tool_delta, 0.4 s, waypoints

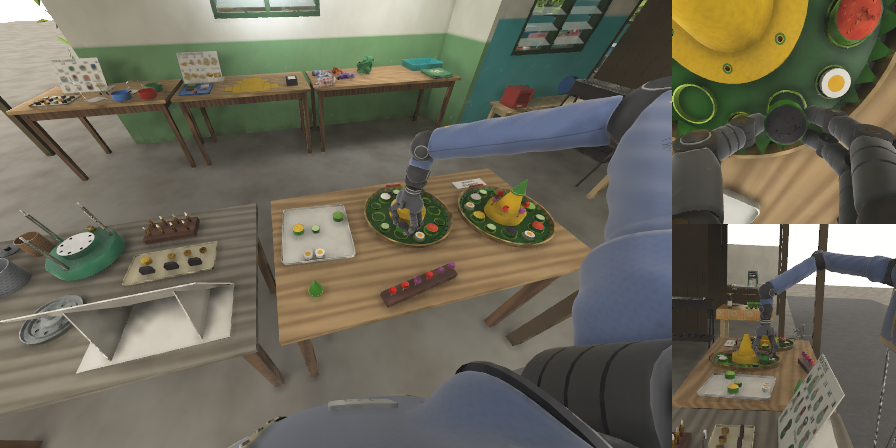R 280 701 667, 0 100 0, 62 0 -78, 42, tips 0 -33 176, 15 33 178, -15 31 178. Base. Camera 1547, 0 72 69, 100 0 0

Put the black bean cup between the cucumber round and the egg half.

R503502504500500500485t500511498i500491498m500492499 B500500500
